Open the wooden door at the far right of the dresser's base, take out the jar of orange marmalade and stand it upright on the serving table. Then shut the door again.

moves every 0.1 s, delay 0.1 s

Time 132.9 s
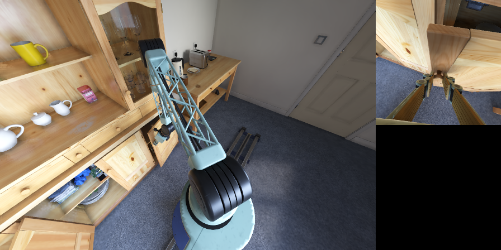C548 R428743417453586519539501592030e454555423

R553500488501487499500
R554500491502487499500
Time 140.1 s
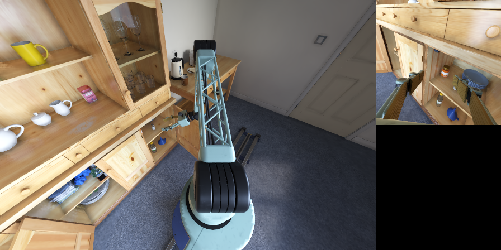C548 R442717448410543506505497600101e518562440

R458540502500508505500
R460542504500508505500
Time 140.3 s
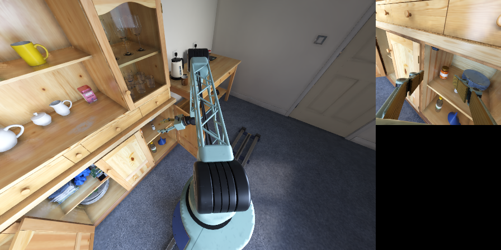C548 R433725449409539510510498599101e510573442

R463544506500507504500
R465546509500506503500
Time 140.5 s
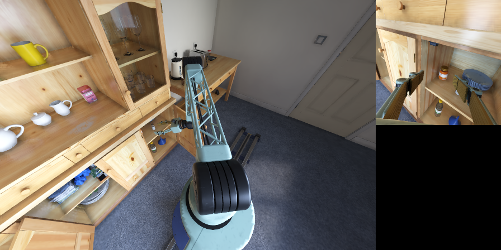C548 R425733450408536514515499599101e502584443

R467547512500506502500
R469548513500505501500
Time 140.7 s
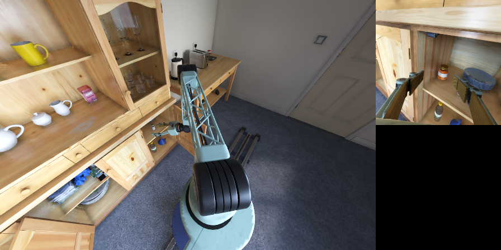C548 R418741452407534517518500598101e495595442

R473546514500504501500
R477543515
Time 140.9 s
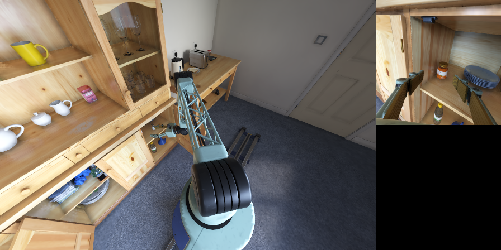C548 R411751455407532519520500598101e489605441

R484535512
R489525508
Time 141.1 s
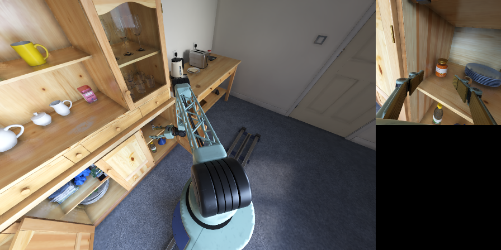C548 R406759458407531519520501598101e486615440

R495513504
hold
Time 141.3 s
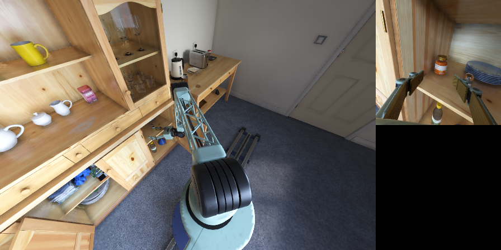C548 R404765460407531519521501598101e484621438

R500502499
hold
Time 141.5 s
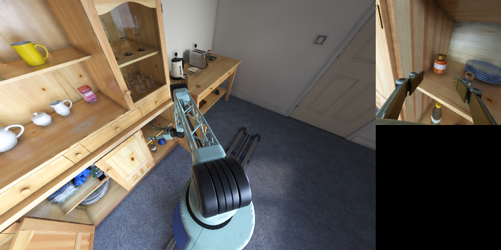C548 R403766461407531520522500598101e483621438

hold
hold
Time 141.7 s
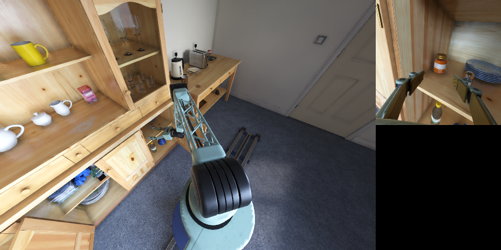C548 R403766460408532521522500598101e483621438

R491501502500500499482
R482501505500498499500
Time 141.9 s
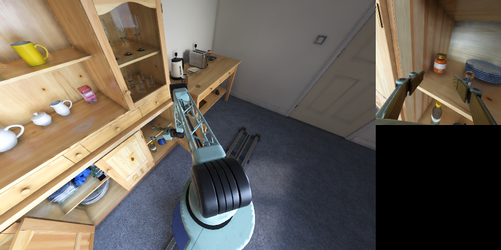C548 R403766460408532521522500597101e482621438

R473502507500497499500
R470503508500497499500
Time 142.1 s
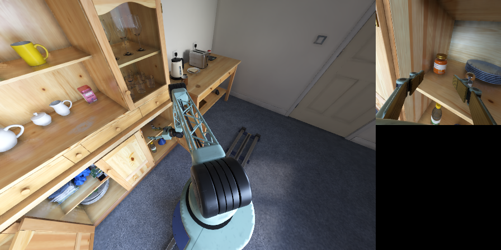C548 R400766461408533520521500598094e480621437

R468503509500497499500
R468503510500497499500
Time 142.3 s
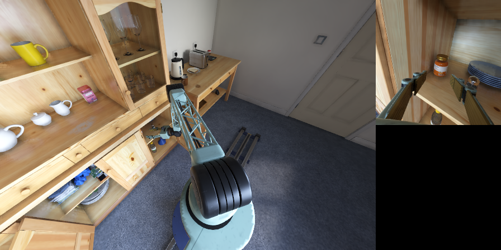C548 R394767463407533518519500598083e476622436

R470502511501497499500
R471502510501497499500
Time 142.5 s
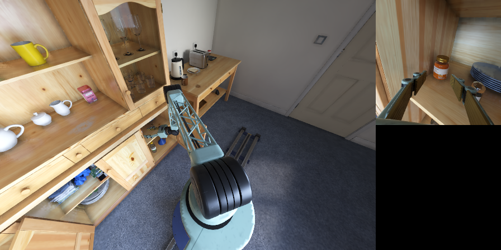C548 R387768465407533515516500599083e472623435

R472502511500498499500
R473502511500498499500
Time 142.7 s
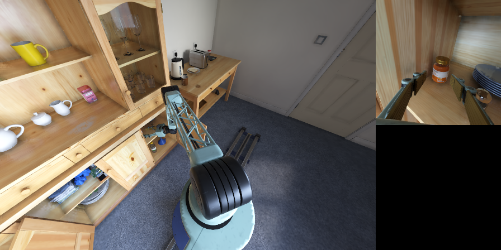C548 R381768467407534512513500599083e468624433

R477501510501498499500
R484501507
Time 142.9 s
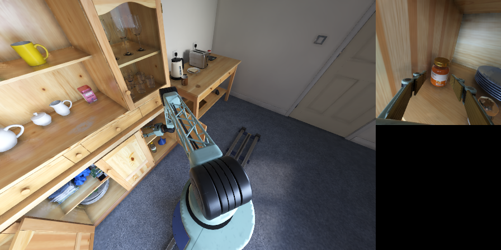C548 R375769470407534510511500599083e465626432

R492501504500500500500
R497501501
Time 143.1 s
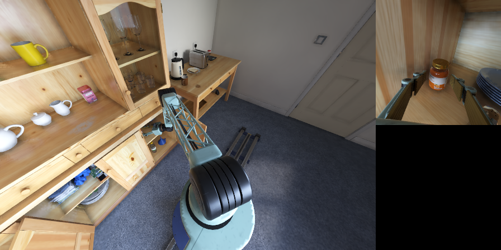C548 R372769471406534509509500600083e463627431

hold
hold
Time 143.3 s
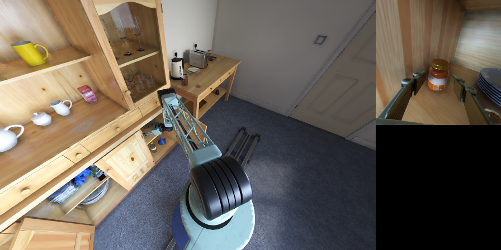C548 R371769471406534508509500600083e463627431

R495501502500498500500
R490502504500495500500
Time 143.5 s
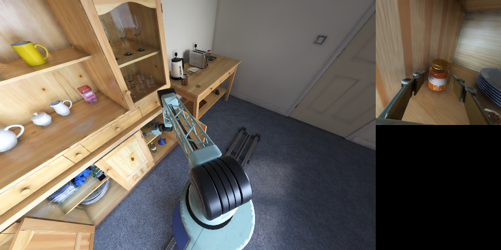C548 R371769471406534509509500600083e463627431

R487503504500494500500
R488502503501495500500
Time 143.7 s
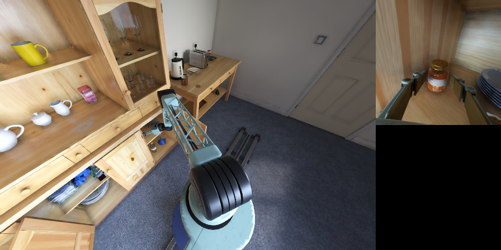C548 R369769472406534505506500600083e463629430

R489502502501496500500
R491502501500497500500
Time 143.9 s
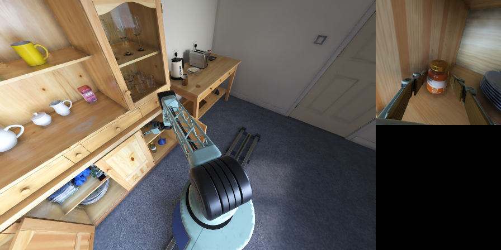C548 R366770473406534502502500600083e462632430

R495501500
R498500500
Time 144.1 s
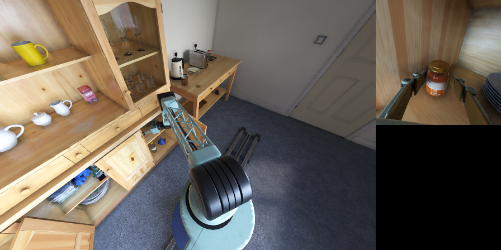C548 R364770473406534499499500600083e462633429

hold
R500500500500500500460
